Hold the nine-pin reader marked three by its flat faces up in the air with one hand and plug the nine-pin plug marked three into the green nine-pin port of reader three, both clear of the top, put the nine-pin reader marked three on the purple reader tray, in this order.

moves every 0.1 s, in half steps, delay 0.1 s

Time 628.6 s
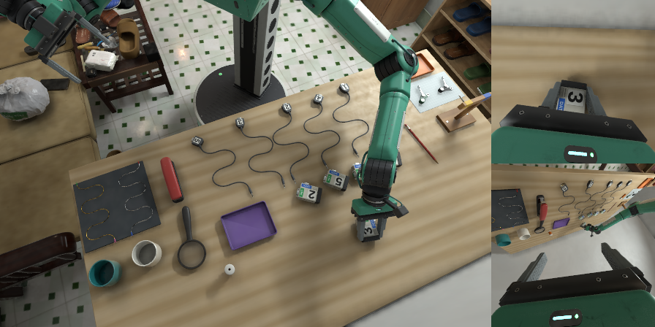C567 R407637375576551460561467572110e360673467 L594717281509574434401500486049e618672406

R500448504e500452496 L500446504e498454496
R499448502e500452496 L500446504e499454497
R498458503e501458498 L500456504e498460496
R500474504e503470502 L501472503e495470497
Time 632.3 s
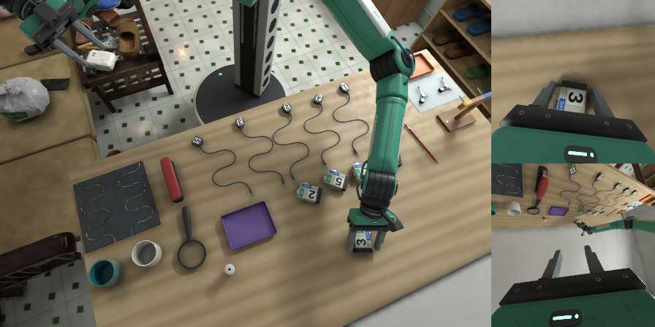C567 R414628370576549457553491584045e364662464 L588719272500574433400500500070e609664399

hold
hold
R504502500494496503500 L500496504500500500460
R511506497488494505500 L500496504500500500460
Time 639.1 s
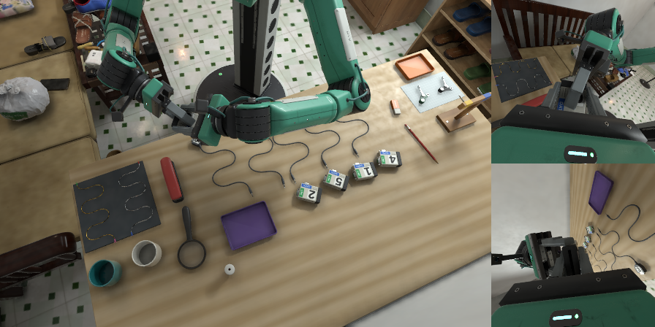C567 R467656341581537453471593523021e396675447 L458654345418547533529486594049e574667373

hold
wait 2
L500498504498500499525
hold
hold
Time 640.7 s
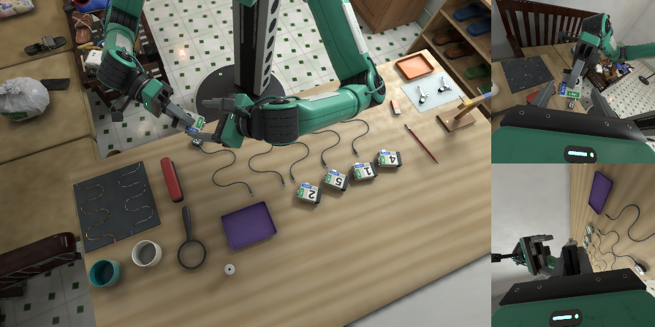C567 R467656341580537453471593524021e396675447 L473647340419549534532487594074e582662374

R503486499 L553534512489530496500
R505476496500498500500e511488485 L536552523487532495500
R506468494 L525562528486534492500
R506466494499498502500 L522564531486534492500
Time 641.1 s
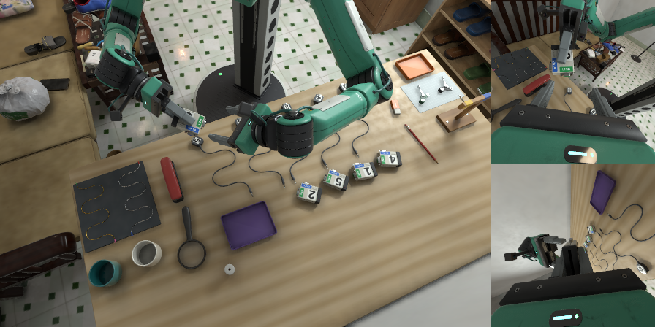C567 R468653340581537454471593523021e397674446 L484655342430554546551494586074e587660375

R506464494 L517564535486532492500
R506464494499498502500 L516568541486532492500
R507464495499498502500 L515568543485532494500
R507464495499498502500 L513568549485532494500e492522509
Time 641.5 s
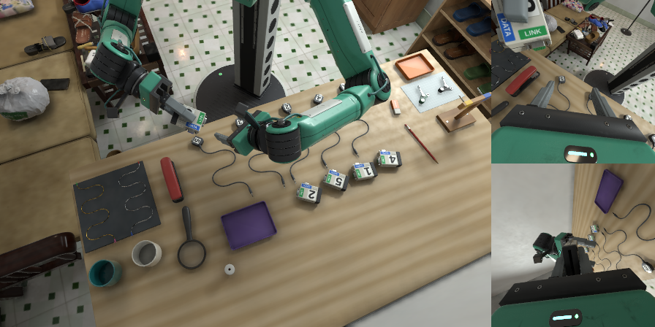C567 R469646338581538455469592523021e397669442 L488670349445563555570498572074e586662376

R506466494499498502500 L512570555486534492500
R504464493 L510572559486534492500
R506464494497498501500 L510574563486532492500
R507464495 L508574567486532492500
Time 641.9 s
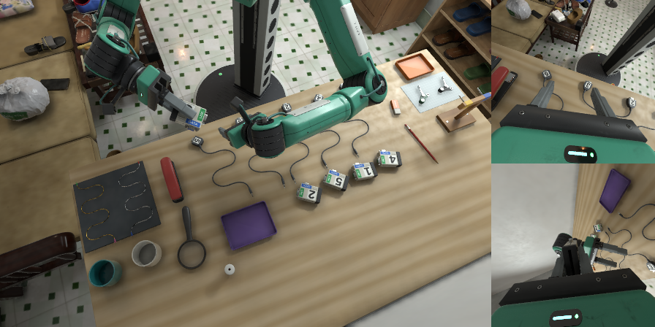C567 R471639336581539456468592522021e398664438 L491686361462571560585501552074e586666379

R507466495499498502500 L509574569485532494500
R506464494 L507570568487530495500
R506466494499498502500 L506568566488530493500
R505470496 L505558556490526494500
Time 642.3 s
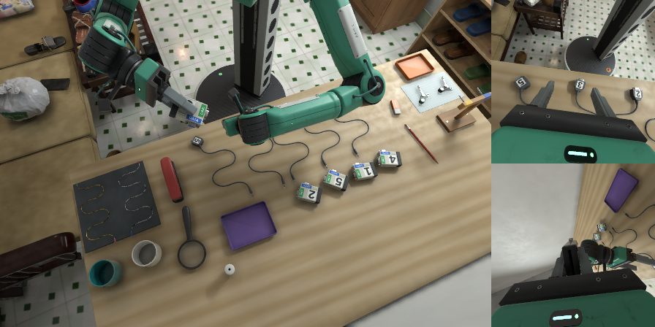C567 R472632334581539457467592521021e399658435 L493701375479578559595501532074e587670382

R505476499e514486487 L503544543491520495500
R503484499500498500500 L503526527495512497500
R502492501
hold
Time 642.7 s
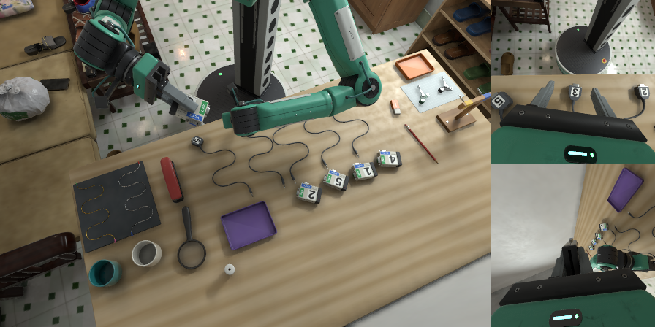C567 R473628333582540458466592520021e401654432 L494710382489581557598500519074e586673384

L499498502
hold
L503508502497500501476
L512526500497502501500
L514536499
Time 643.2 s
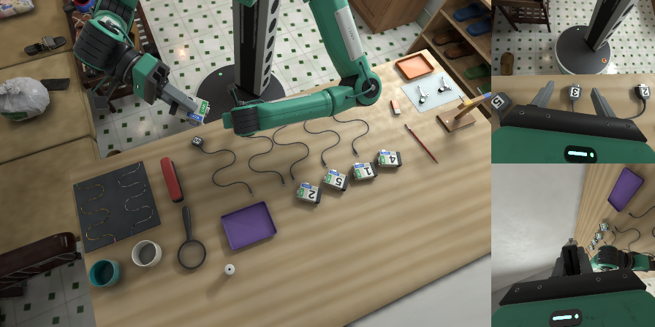C567 R473628333582540458466592520021e401654432 L494711382489582556598500519073e586673385

L508534502
L501526505
L500520509
L499512506
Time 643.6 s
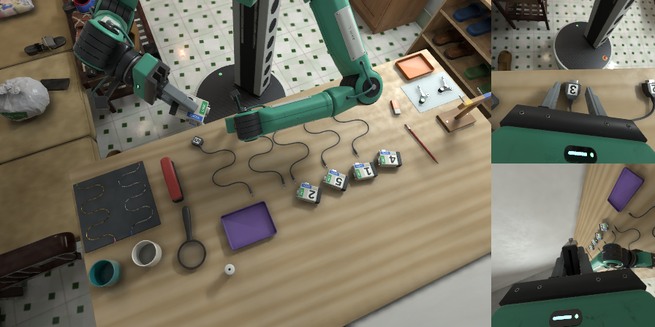C567 R473628333582540458466592520021e401654432 L496718382490582556598500518050e588674386

hold
hold
hold
L499498502500500500460
L501498503500500500460
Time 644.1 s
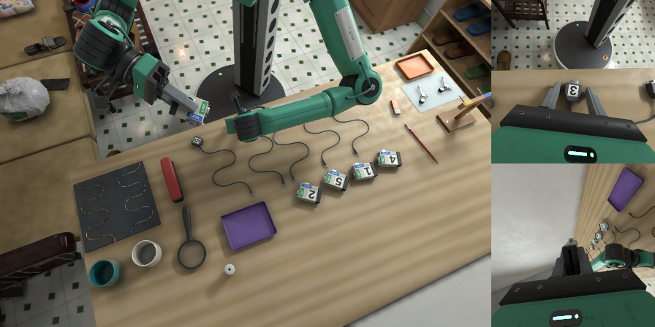C567 R473628333582540458466592520021e401654432 L496720383489582556598500518050e588675387

L501498503500500500460
L499498502498500499490
L499498502498500499490
L499498502500500500490
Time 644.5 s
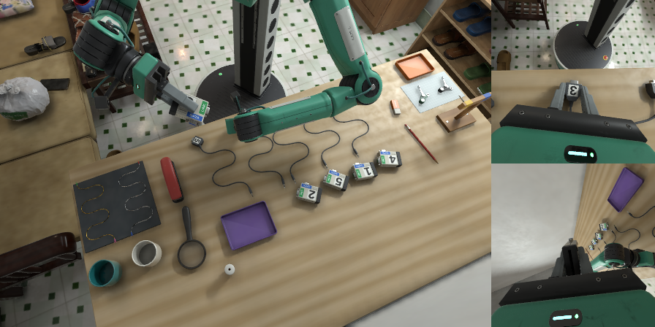C567 R473628333582540458466592520021e401654432 L496720383490582556598500518030e588675387

hold
hold
L501482498500496500500
L500458491502490501500
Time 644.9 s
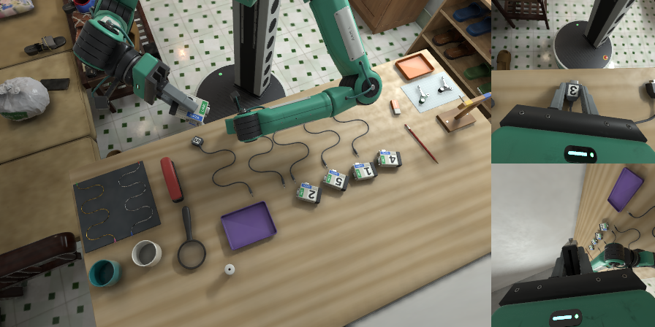C567 R473628333582540458466592520021e401654432 L496720383490582556598500518030e588675387

L499428481505484503500
L499406474507480504500
L499394469509476505500
L499390469509476505500e510474487
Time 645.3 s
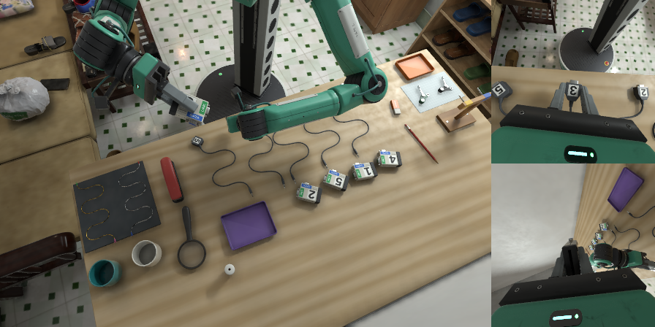C567 R473628333582540458466592520021e401654432 L495707379482580557596501528030e590670385

L499388469509476505500
L499390469510476503500
L498388467511474504500
L499390469510474506500
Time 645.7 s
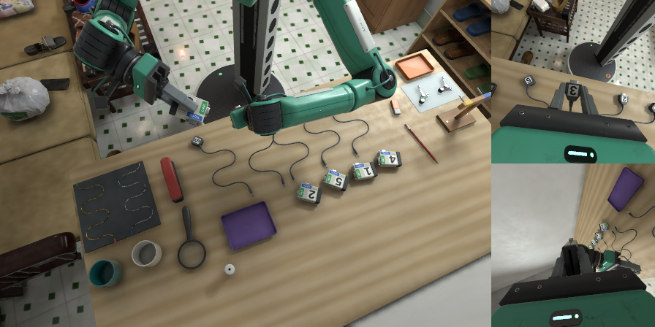C567 R473628333582540458466592520021e401654432 L495684371469576558589502545030e593663382

L499390469509474505500
L500390468509474505500
L501394462510472506500
L503400454510468506500
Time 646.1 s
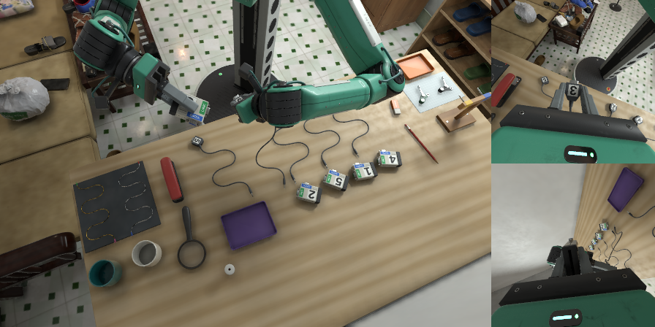C567 R473628333582540458466592520021e401654432 L495661364456571555579501562030e594656378

L506410446513466505500
L508424442512464507500
L509442440512464507500
L511456440510464506500
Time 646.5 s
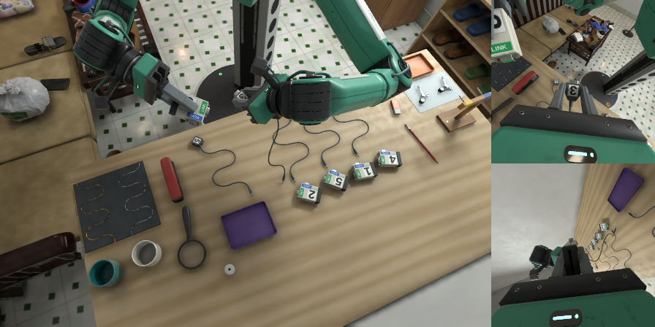C567 R473628333582540458466592520021e401654432 L497642352440564549561497579030e595650376

L511466440511464504500
L507474439510464506500
L491480447510466506500
L468486459510468506500
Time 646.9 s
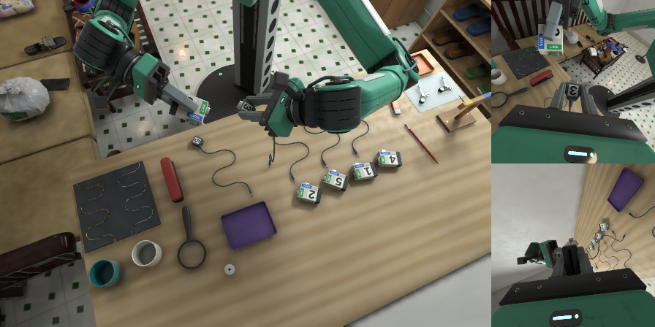C567 R473628333582540458466592520021e401654432 L499635338427557536539492592030e597647376

L451492477507476504500
L445500499
L452504512500498500500
L463502513
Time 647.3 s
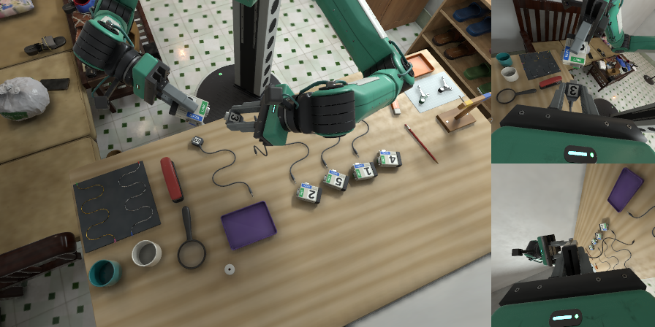C567 R473628333582540458466592520021e401654432 L490633332420554526524488596030e593649374

L476500509
hold
hold
L500498504
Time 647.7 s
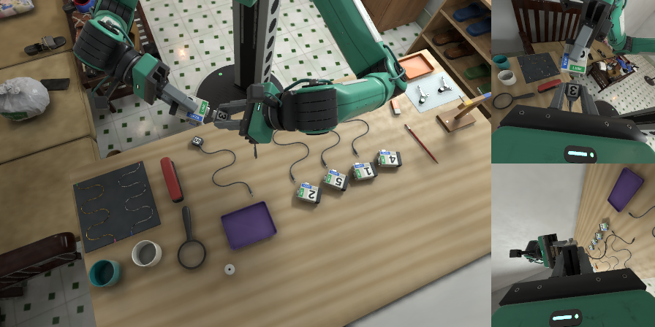C567 R473628333582540458466592520021e401654432 L485634334420554527524487596030e590650372

hold
hold
hold
hold
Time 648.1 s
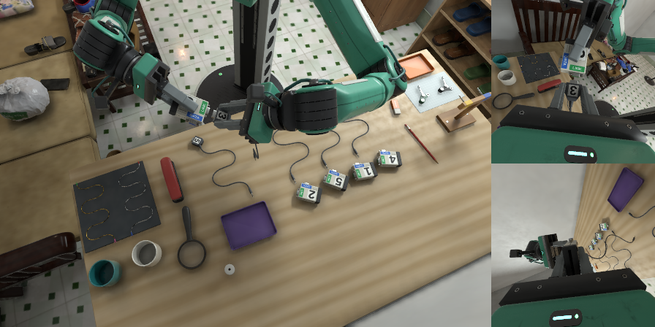C567 R473628333582540458466592520021e401654432 L485634334420554527524488596030e590650373

hold
hold
hold
hold
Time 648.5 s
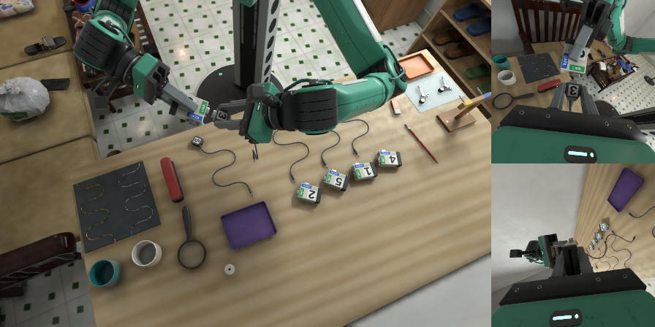C567 R473628333582540458466592520021e401654432 L485634334420554527524488596030e590650373

hold
hold
hold
hold
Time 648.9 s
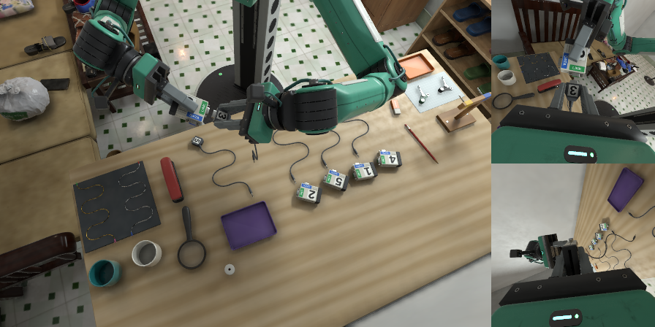C567 R473628333582540458466592520021e401654432 L485634334420554527524488596030e590650373

hold
hold
hold
hold
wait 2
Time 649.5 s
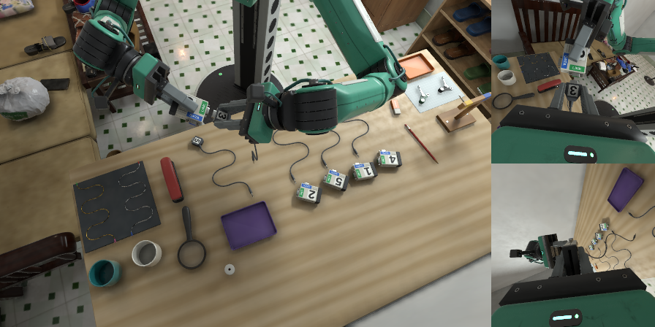C567 R473628333582540458466592520021e401654432 L485634334420554527524488596030e590650373

L497496505
L496496507501502498500
L493496508
L493496505
hold
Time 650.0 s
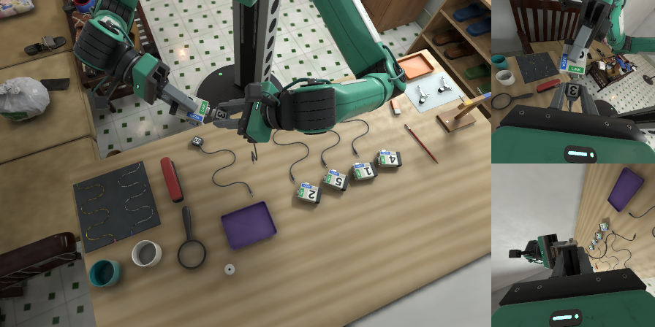C567 R473628333582540458466592520021e401654432 L484634334421554528525487596030e589650372

hold
hold
hold
hold
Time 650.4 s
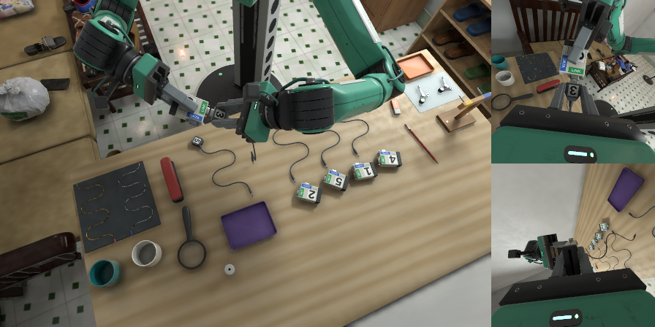C567 R473628333582540458466592520021e401654432 L484634334421554528524487596030e589650372

hold
hold
hold
hold
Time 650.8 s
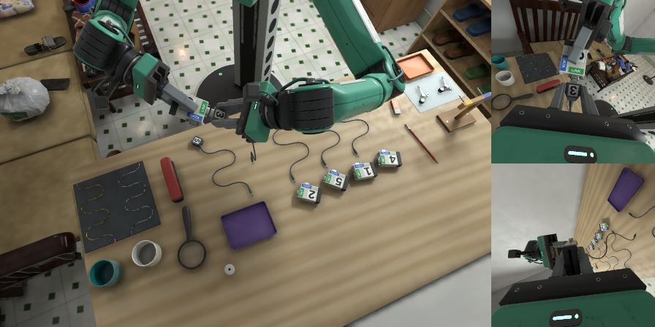C567 R473628333582540458466592520021e401654432 L484634334421554528524487596030e589650372

L498496503
L495494504
L495494504
L494494506499500502500
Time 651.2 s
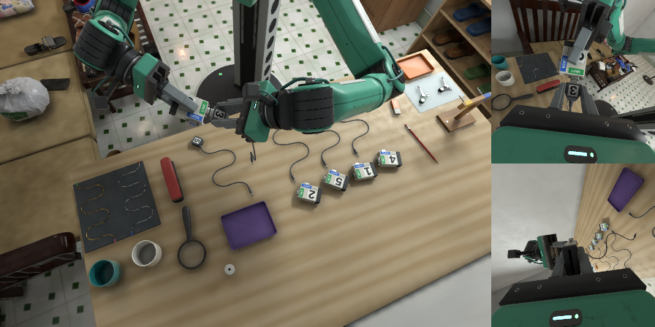C567 R473628333582540458466592520021e401654432 L483633334421554528524487596030e588650371

L490492506
L483492506
L479490509
L475490511
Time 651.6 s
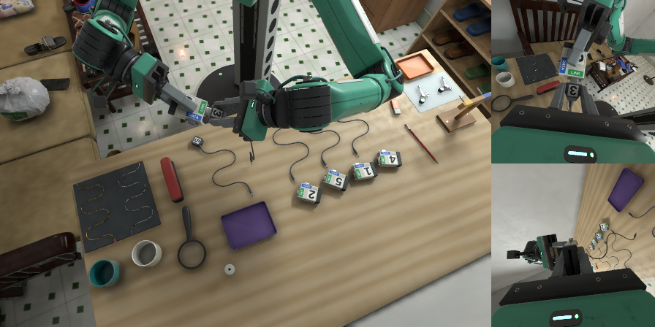C567 R473628333582539458466592520021e401654432 L482633335421554527524487596030e587650371

L474488513
L474488513
L475490511
L474490513
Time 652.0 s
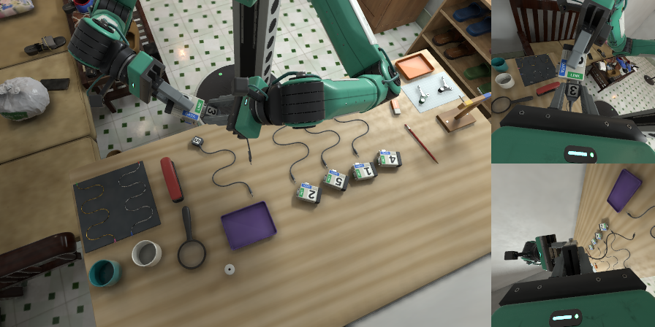C567 R471627334582540458466592520021e400654432 L479632335421555527524487596030e585650369

hold
hold
hold
hold
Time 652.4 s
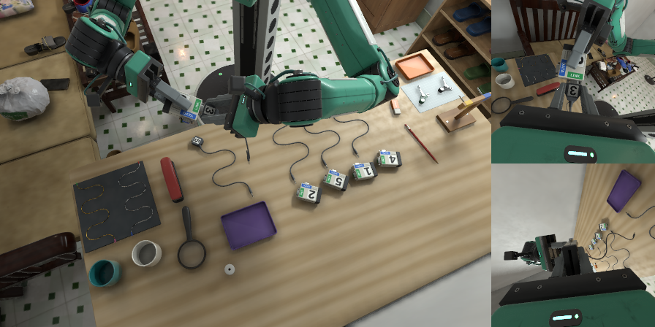C567 R470627334582539458466592520021e399654433 L478632335421556527524487596030e584650369

hold
R523506499
hold
hold
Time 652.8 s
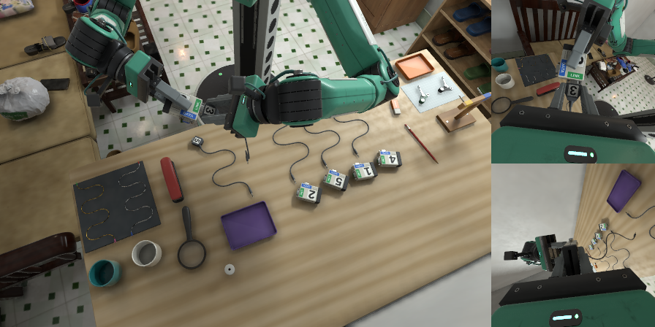C567 R470627334582540458466592520021e399654433 L478632335421556527524487596030e584650369

hold
hold
hold
hold
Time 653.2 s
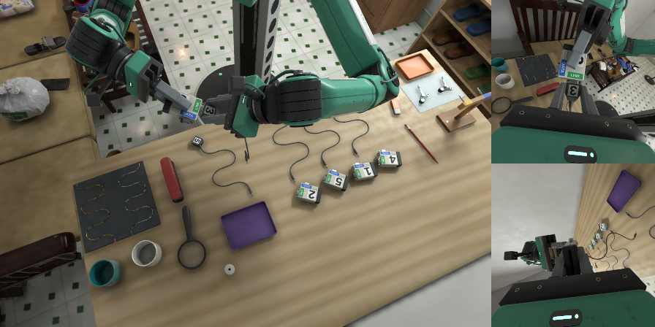C567 R470627334582540458466592520021e399654433 L478632335421556527524487596030e584650369

L492496509
L504500505501502503500
L512502502
L515502502500500500500
L513502501
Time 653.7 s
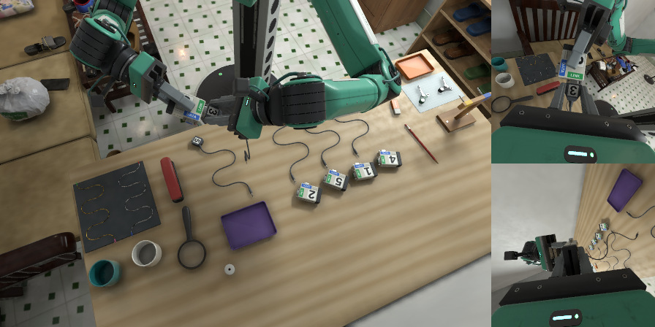C567 R472628333582540458466592520021e401654432 L480632335421555527524487596030e586650370

L511502501
L506500501
hold
hold
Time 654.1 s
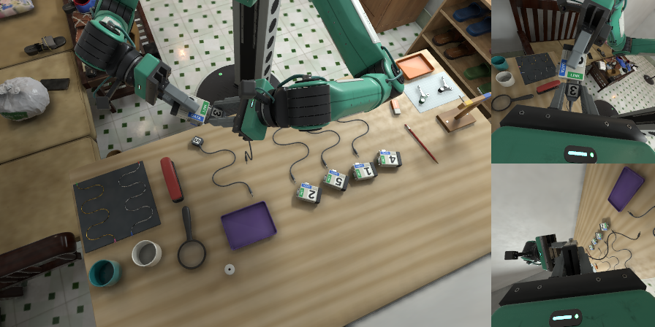C567 R474628333582539458466592520021e401654432 L482633335421555527524487596030e588650371

hold
hold
L501498503500500500540
L495496504500500500540
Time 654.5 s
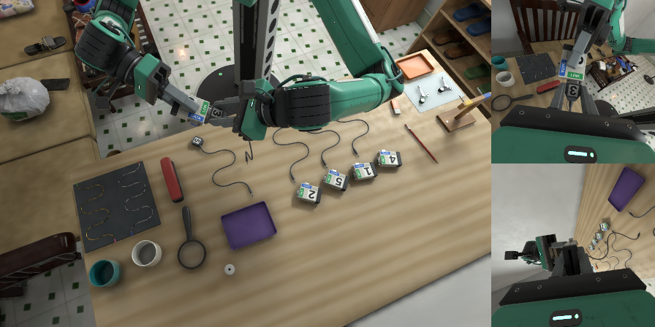C567 R474628333582539458466592520021e401654432 L482633335421555527524487596030e588650371

L495496504500500500540
L495494504500500500523
L496476500501500503500
L488454498501500505500
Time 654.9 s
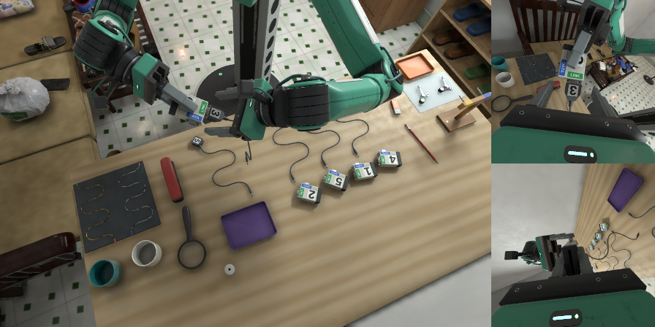C567 R473628333582540458466592520021e401654432 L481633335421555527524487596076e587650371

L459448500504498514500
L429456503504496521500
L428480510504498518500
L445502512501498510500
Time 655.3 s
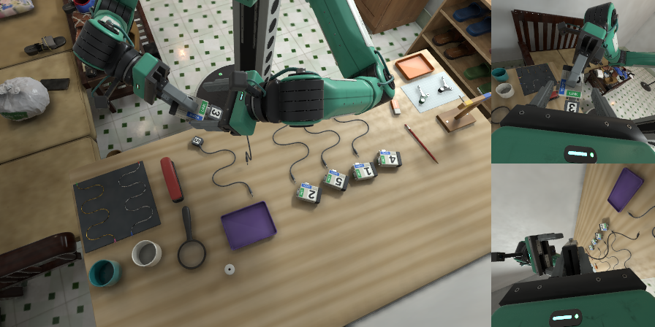C567 R473628333582540458466592520021e401654432 L473624334416546528524487596076e580650367

L463512513
L475510511
L488506509
hold
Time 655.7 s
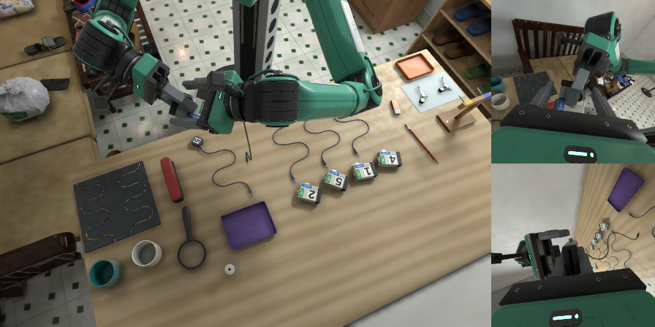C567 R473628333582540458466592520021e401654432 L464625336414543527524487596076e575654366

hold
hold
L498498503500500500460
L498498503500500500460
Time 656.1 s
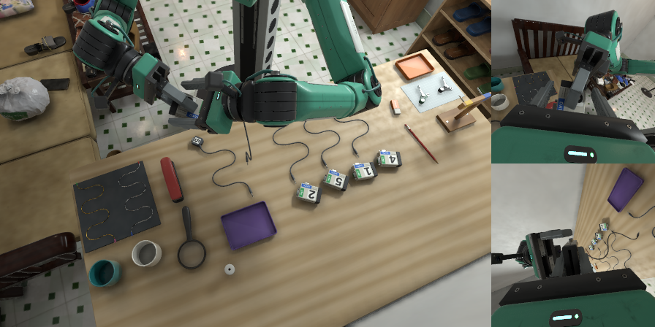C567 R473628333582540458466592520021e401654432 L464626336414542527524487596076e575654366

L498498503500500500460
L501496503500500500460
L501496503500500500490
L501496503500500500490
L500498504500500500490
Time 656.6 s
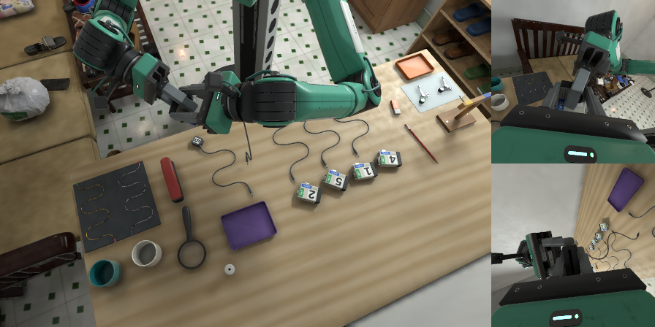C567 R473628333582540458466592520021e401654432 L464626336414542527524487596049e574654366

hold
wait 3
R500498504500500500523
hold
hold
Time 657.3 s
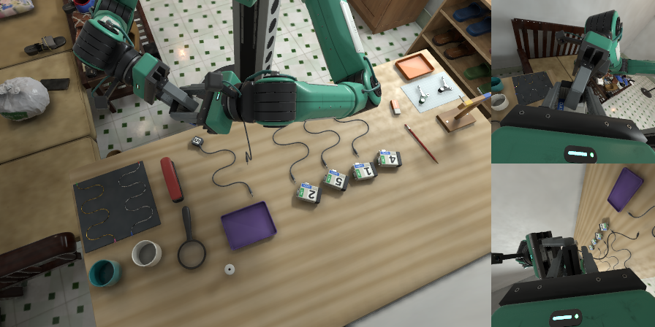C567 R473628333582540458466592520043e401654432 L464626336414542527524487596049e574654366

hold
L499496502
hold
R489492507
R472484516 L500498504
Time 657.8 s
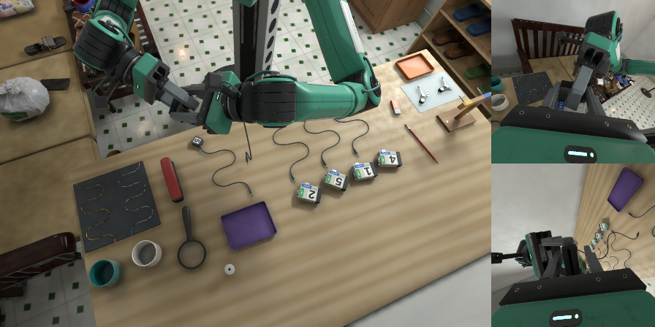C567 R473628333582540458466592520044e401654432 L464626336414542527524487596049e574654366

R452474528
R435468537
R431464541 L505492503
R432462539 L517486498
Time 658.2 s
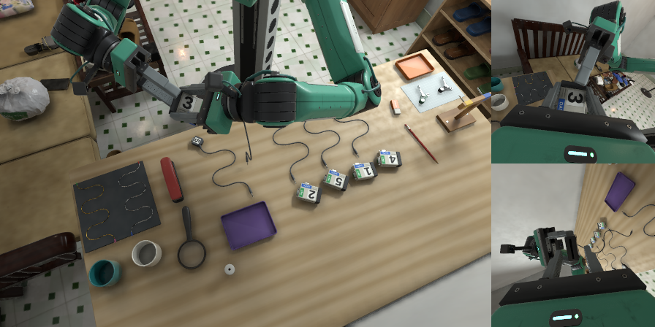C567 R462623339581540458466592520044e394654435 L464626336414542527524487596049e574654366

R439466534e468496516 L530480492
R452474528 L540478486
R470484520500500500500 L554478471498496496500
R487490511 L567482451497492494500
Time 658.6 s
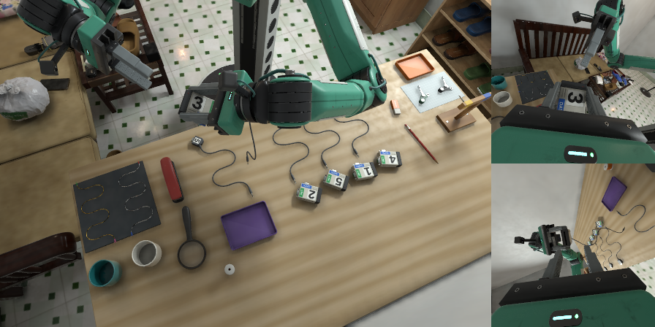C567 R451617345582540458466592520044e386653439 L471622333414542527524487596049e577652366

R497496505 L576488435498490492500
L577494426497488489500
L575496421497488489500
L572500421497486489500
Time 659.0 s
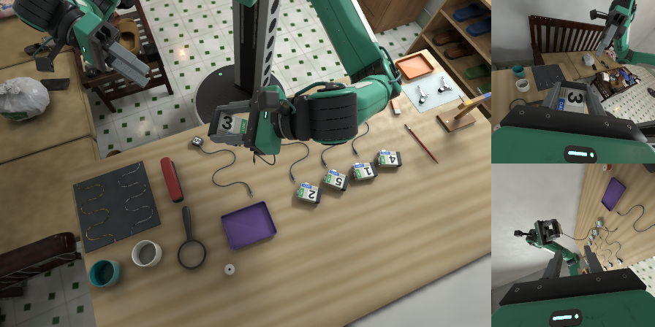C567 R450617346581540458466592520044e385653439 L487620318415549519515488598049e583646367

L573500420495486488500
L573500420495486488500
L572502421495486488500
L573502420495486488500
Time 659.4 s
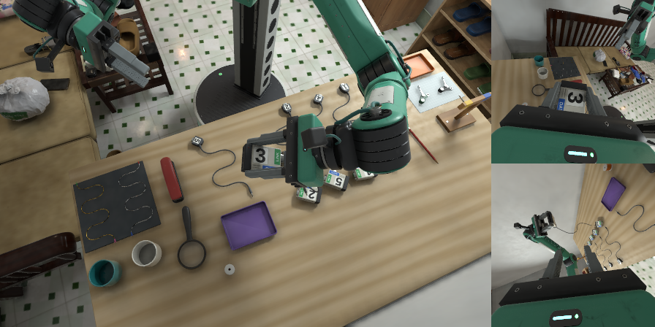C567 R450617346581540458466592520044e385653439 L502621300417555510505489599049e585640366

L572502421495486488500
L572502421496484486500
L573502420496484486500
L573502420495486488500
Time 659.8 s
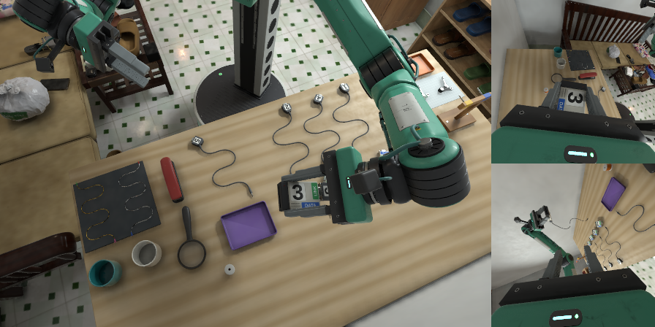C567 R450617345581540458466592520044e385653439 L518622283422562501494492599049e583632363

L568514421495486488500
L559534425496484486500
L537560443496484486500
L505582471495486488500
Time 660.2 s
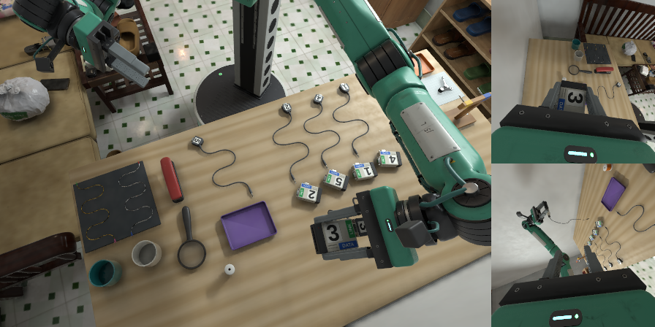C567 R450617345581540458466592520044e385653439 L532627266427568492483495598049e576623359

L477596496496490491500
L461594517499494495500e515572518
L452590528499496497500
L447588532
